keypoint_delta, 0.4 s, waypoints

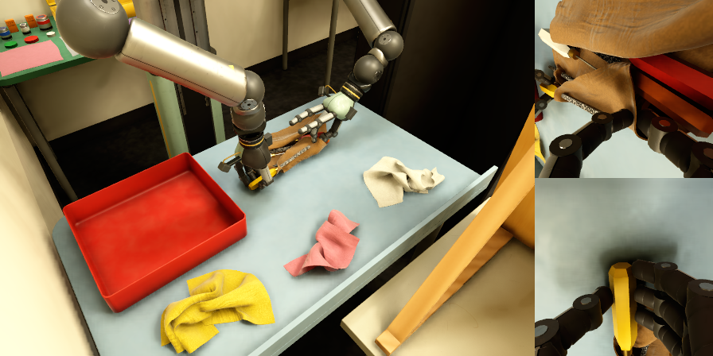R -38 688 685, 5 99 10, -67 -4 74, 15, tips 0 -17 145, 23 15 147, 0 15 147, -23 14 147. L 129 670 834, -58 74 -33, 65 67 36, 1, tips 0 19 144, 23 -94 135, 0 1 145, -23 -96 135. Base. Camera 714, -1 70 71, 100 2 0

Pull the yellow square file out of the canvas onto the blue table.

R490499490489500511509501490t500521490i500488496m500488495r500490496 L516498514496497498502503501t500490498i500503502m500511495r500500499 B500500500
